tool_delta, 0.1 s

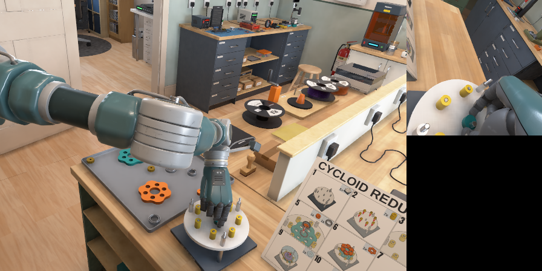R 107 572 559, 3 100 -2, 8 -2 -100, 10, tips 15 29 124, 15 63 126, 7 44 65, -10 43 57, -22 42 52. Base. Camera 659, 6 51 86, 99 -12 0

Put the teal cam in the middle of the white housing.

R500500501500500500502t500498500i500502500m500500500r500500500l501499500
